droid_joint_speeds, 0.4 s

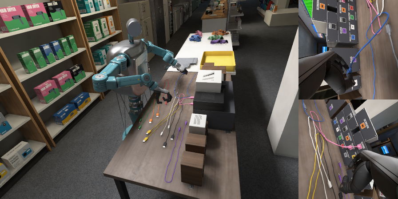R joints 86 91 -88 131 57 -51 18, 431 -373 165, 13 -25 -96, 89 46 0, 18, tips 17 24 106, 17 70 108, 6 43 74. L joints 55 40 -66 132 10 -97 23, 475 183 141, 35 52 -78, -83 56 0, 1, tips 18 -34 106, 19 -56 109, 7 -43 68. Torso joints 300. Base. Camera 744 -1329 830, -35 78 -52, 94 33 -12

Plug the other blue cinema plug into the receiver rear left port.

[0.00, 0.00, 0.00, 0.00, -0.01, 0.00, 0.00, 0.82, 0.000, 0.000, 0.000, 0.000, 0.000, 0.000, 0.000, 0.000, 0.000, 0.25, -0.19, -0.10, -0.30, 0.41, 0.77, -0.63, 1.00, 0.002, -0.012, -0.015, 0.003, 0.010, -0.014, 0.000, -0.001, -0.007, 0.002, 0.000, 0.000, 0.000]
